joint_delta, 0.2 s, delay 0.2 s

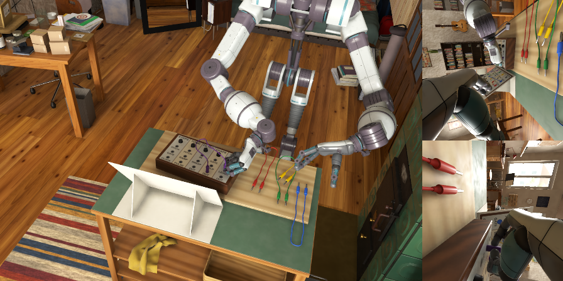R joints 61 16 -74 78 -17 -84 28, 824 -83 894, 33 -78 -52, 94 33 10, 0, tips 22 43 132, 27 70 136, 9 56 79. L joints 50 34 -17 78 88 -64 -121, 867 289 1059, 83 -20 -53, 23 97 0, 119, tips 21 14 152, 30 -130 154, 6 -130 154. Torso joints 552. Base. Camera 1919 257 2044, -71 -26 -66, -38 92 4

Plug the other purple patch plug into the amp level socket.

R499498498491497506503500t505519490i505481488m500500499 L504499499498499499500500t500500500i500500500m500500500 B500500500
